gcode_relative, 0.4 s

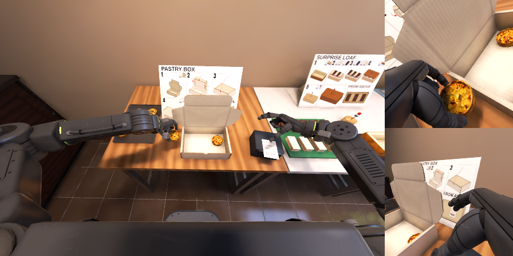R 442 -301 169, -4 78 -62, 93 25 26, 81, tips 13 -11 103, 20 89 104, 5 90 105, -8 34 56, -18 33 50. L 461 89 98, -6 -12 -99, -90 43 1, 33, tips 13 -8 104, 13 -70 105, 5 -38 53, -8 -35 47, -18 -35 43. Base. Head 0 53. Camera 127 -1 586, 61 0 -80, 0 -100 0

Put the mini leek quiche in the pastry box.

T1 G91 G1 X0.2 Y-0.7 Z-0.3
T2 G91 G1 X8.3 Y-93.7 Z0.3 A-0.3 B-0.2 C2.3 S18.0
